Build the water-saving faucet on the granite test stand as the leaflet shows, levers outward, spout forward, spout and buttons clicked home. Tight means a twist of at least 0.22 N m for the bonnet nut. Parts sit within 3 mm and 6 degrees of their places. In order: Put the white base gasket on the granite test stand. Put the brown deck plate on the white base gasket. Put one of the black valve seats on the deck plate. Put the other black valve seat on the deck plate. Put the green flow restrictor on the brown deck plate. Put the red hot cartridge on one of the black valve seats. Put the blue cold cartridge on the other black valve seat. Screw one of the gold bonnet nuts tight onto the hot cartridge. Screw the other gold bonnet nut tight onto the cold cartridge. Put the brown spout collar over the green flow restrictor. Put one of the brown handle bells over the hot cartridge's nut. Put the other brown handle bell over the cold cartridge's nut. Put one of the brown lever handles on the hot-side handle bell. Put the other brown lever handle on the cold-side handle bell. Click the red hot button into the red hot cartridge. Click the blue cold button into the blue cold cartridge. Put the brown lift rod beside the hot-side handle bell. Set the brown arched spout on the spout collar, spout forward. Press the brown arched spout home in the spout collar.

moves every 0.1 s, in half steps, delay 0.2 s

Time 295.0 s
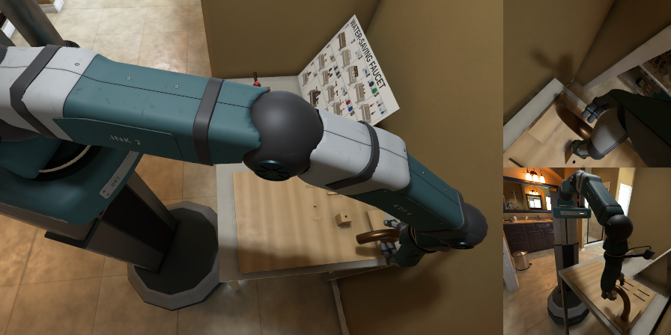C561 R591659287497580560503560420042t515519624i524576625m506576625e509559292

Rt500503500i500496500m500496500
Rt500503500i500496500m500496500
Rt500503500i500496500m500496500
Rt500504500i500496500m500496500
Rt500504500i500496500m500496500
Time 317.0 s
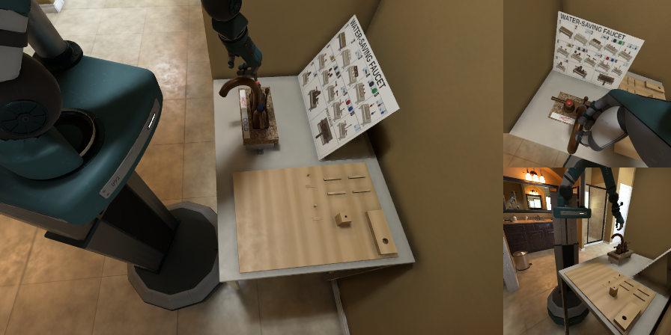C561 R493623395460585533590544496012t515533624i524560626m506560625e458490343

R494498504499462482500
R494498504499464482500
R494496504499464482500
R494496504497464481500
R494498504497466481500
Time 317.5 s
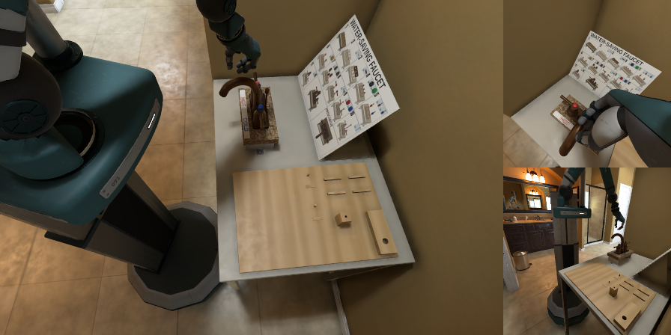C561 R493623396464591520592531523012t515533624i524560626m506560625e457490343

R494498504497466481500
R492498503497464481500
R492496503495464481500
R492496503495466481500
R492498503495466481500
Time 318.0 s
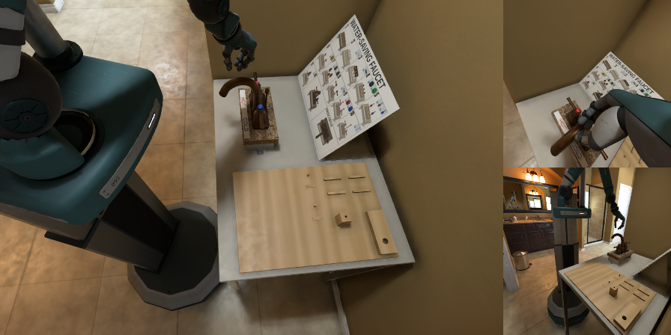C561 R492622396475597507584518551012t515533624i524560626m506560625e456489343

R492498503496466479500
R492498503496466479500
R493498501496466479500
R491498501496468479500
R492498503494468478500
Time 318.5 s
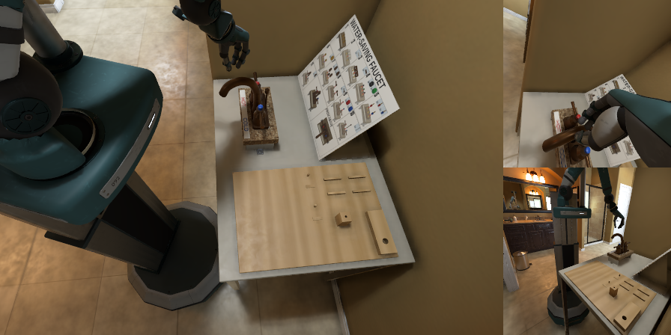C561 R491622396493600498567506574012t515533624i524560626m506560625e454488343

R490500502494468478500
R491500501495468476500
R491498501495468476500
R493498501495468476500
R493500501493468475500
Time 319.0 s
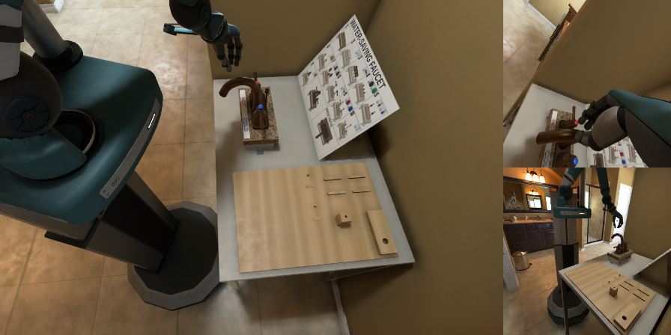C561 R490621397514599494543499590012t515533624i524560626m506560625e452488344

R491500501493468475500
R491500501493470475500
R492504499495472476500
R494518500497474477500
R494536500497480481500
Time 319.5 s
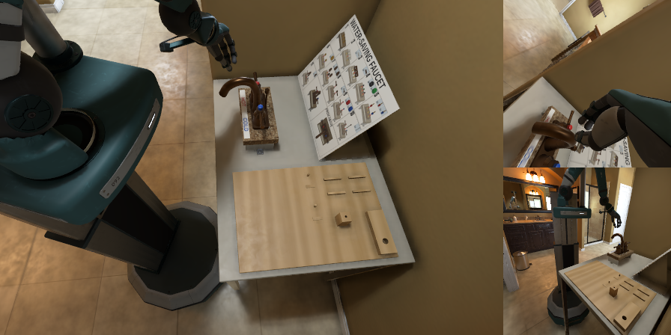C561 R489621397537593496515498599012t515533624i524560626m506560625e451488345

R497542501498488490500
R497538501
R498522499
R498508499500500500500
hold
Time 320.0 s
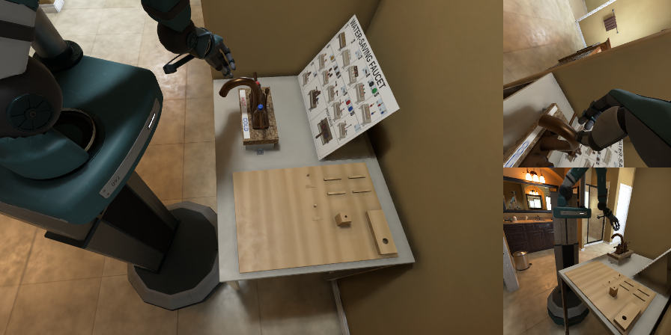C561 R488628397550587500500500600012t515533624i524560626m506560625e455494353

R500500500
hold
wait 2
Rt500489500i500511500m500511500
hold
hold
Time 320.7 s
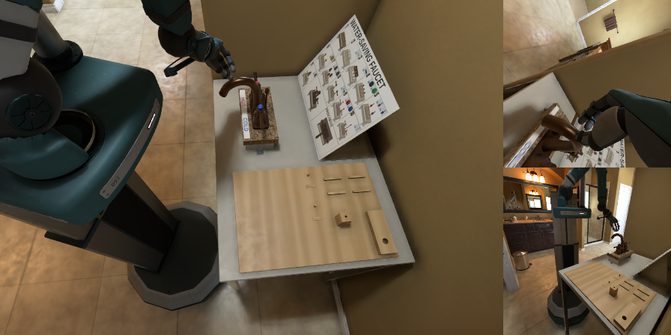C561 R488629397550587500500500600012t515533624i524560626m506560625e456495354

hold
hold
hold
R496502498
R492510499500498500500
R492516499
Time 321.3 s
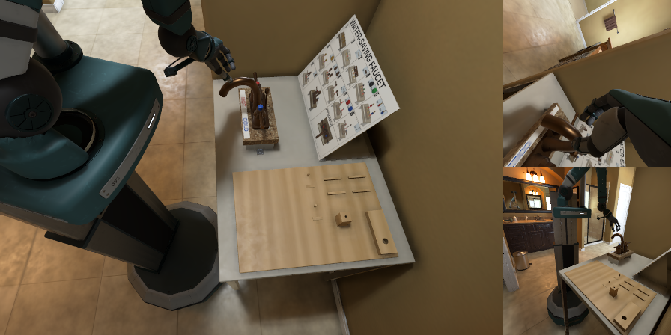C561 R488629397550587500500500600033t515522624i524571626m506571625e456495354

R496520500
R501520498
R504518500
R509516499500502500500
R509514499
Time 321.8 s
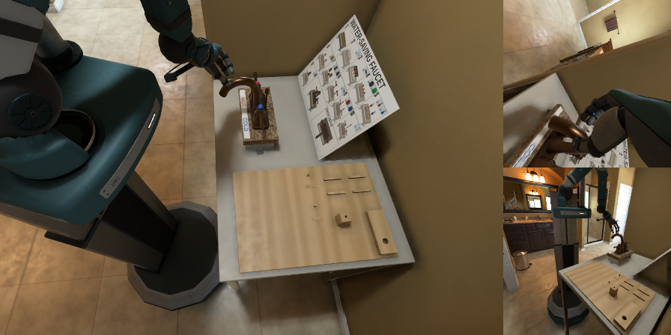C561 R487634397550587500499500600033t515522624i524571626m506571625e457498357

R506512500
hold
hold
hold
Rt500506500i500494500m500495500
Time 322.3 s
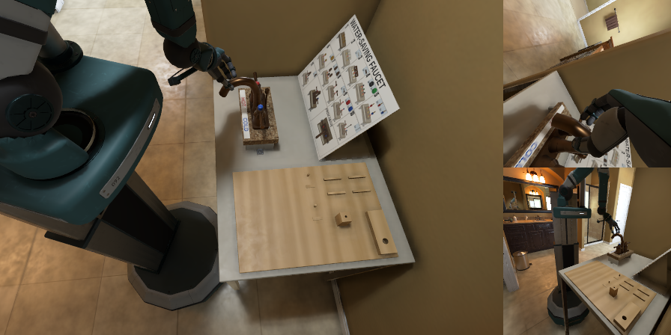C561 R489637397550587500500500600033t515522624i524571626m506571625e460501359

hold
Ri500494500m500495500
Rt500504500i500495500m500495500
Rt500504500m500495500
Rt500501500i500499500m500499500
Rt500505499i499496499m500497499
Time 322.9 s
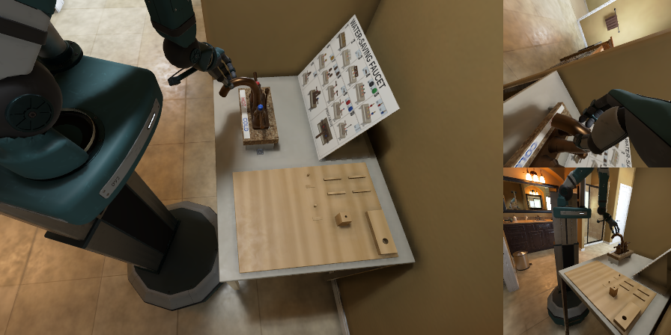C561 R488637397550587500500500600021t515528624i524564626m506565625e460501359

Rt500506498
Ri499496499m500496499
Rt501506499
hold
Ri500497499
Ri500496499
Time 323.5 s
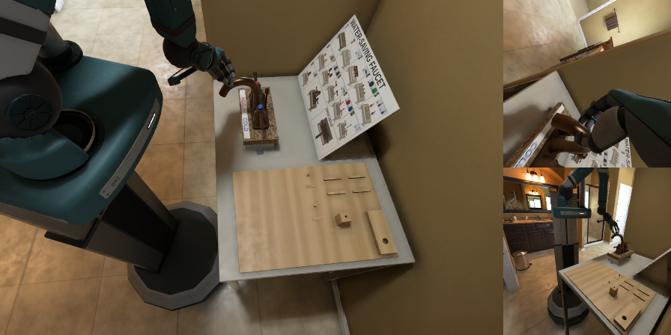C561 R488636397550587500500500600015t515531624i523561625m507562625e460501359

hold
R503500499
R506496500500502500500
R510494502
R512494503t500506498m500497499
R510494502500502500500
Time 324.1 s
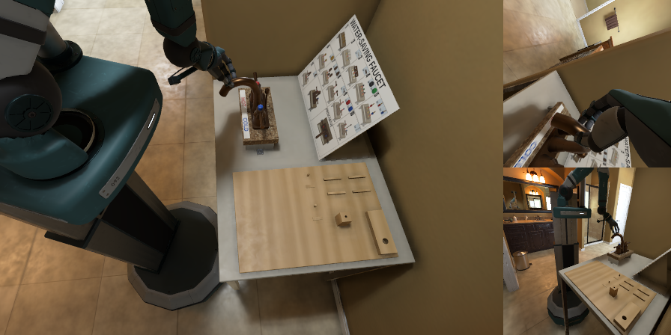C561 R489636397550587499501500600014t515531624i524560625m507561625e459501359

R510494502t500505499
R508494501t500504499m500498499
R506498502
R502500501t500502500i500498500
Rm499500500
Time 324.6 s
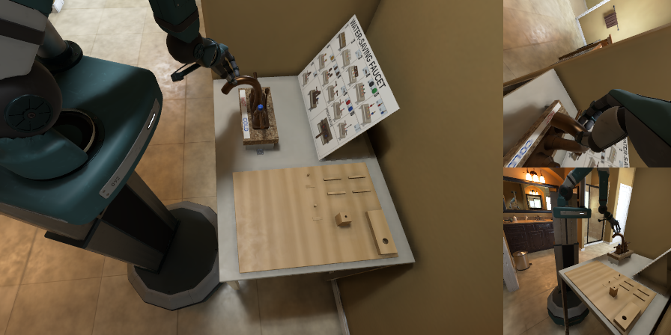C561 R491634398550587499502500600012t515533624i524559625m507560625e460500357

Ri500499500
Rt500501500
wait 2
R502504501t500500499m501501501
R504506502
R506506502i499500500
R506508502
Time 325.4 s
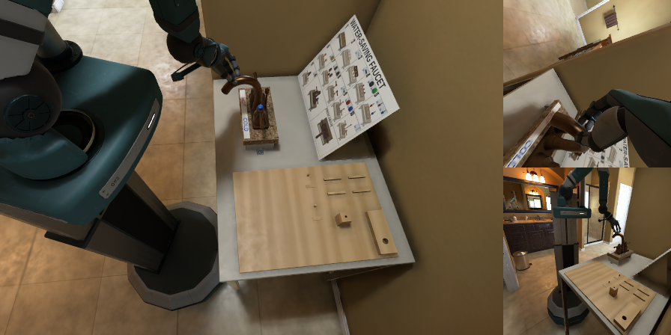C561 R491634398550587499502500600013t515532624i524559625m506560625e460500357

R506510500500502500500t501505500i500499500m500499499
R506510500t501507499i500497499m500498499
hold
hold
R506512502
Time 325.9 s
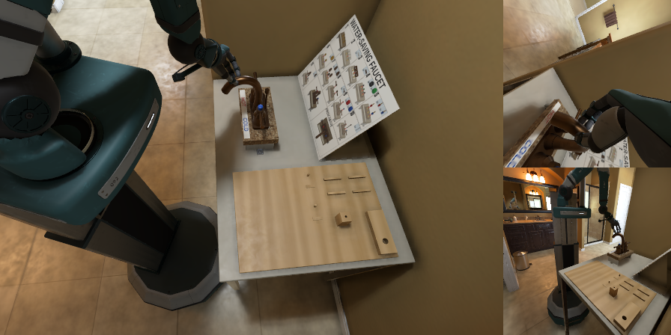C561 R492635398550587498503500600014t515531624i524560625m507561625e460500357

R507516503m499497499
hold
hold
R505508504t501505499m500498499
R501502503t500502500i500499500m500499500
R503506503t500499500i500501500m500501500
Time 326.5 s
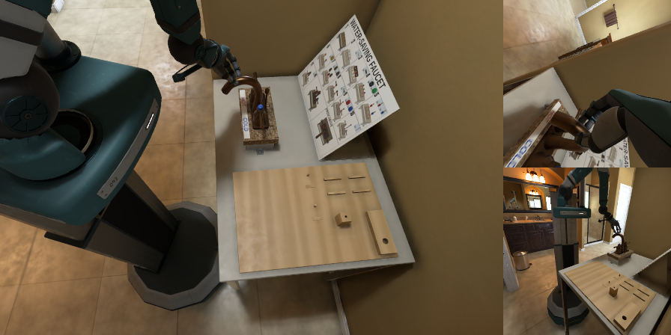C561 R492635398550587498503500600014t514531624i524560625m506561625e461501358

R506512502t500497500i500503500m500504500
R508514501t500495500i500505500m500506500
R508514501500502500500t501492500i500511500m500510500
Rt501493500m500509500
R500504500i500505500m500505500
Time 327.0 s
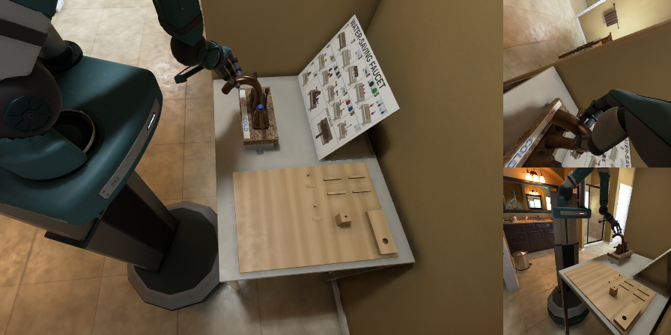C561 R493637398550587498503501600024t514526624i524564626m506566625e461502358

R498500499t500501500m500501500
Rm500499500
Ri500499500
hold
Rt500505500i500494500m500496500
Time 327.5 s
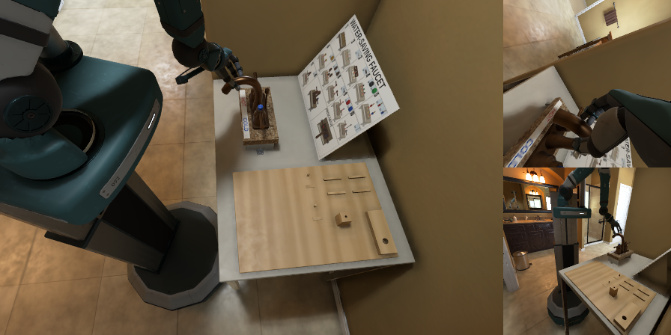C561 R494638398549587498504500600034t515522624i524571626m506572625e462503359

hold
Ri500494499m500496500
Rt500499500i500495500m500496500
Ri500497500m500496500
Rm500496500
Rt501507499i499498499m500499500
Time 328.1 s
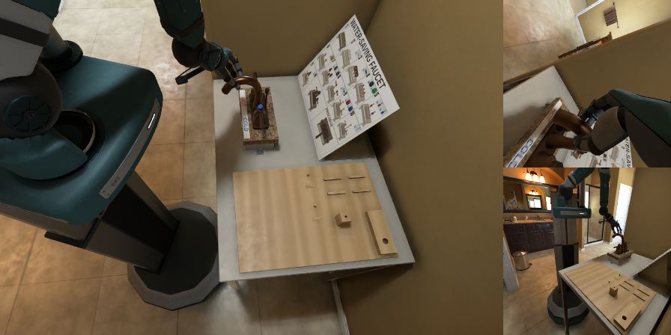C561 R493637398549587498504500600025t515525624i524564625m506567625e462503359

Rt501515497i499495498m500496498
Rt502521494i499492497m500493496
hold
Rt502519494i499491497m499492497
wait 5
R499498502
R497494501
R496492500501498498500
hold
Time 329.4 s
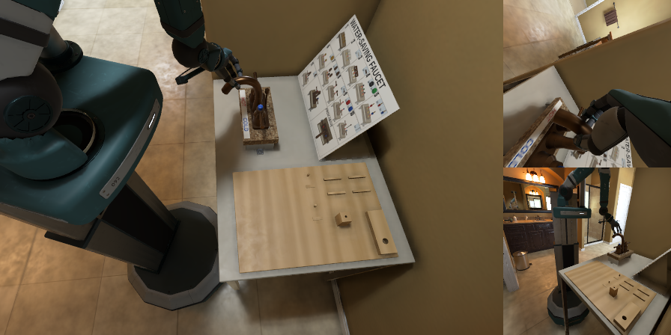C561 R493638398549587498503500600020t515527624i524561625m506564624e462503359

R497494501500500500500
R497494501
hold
R498500499
hold
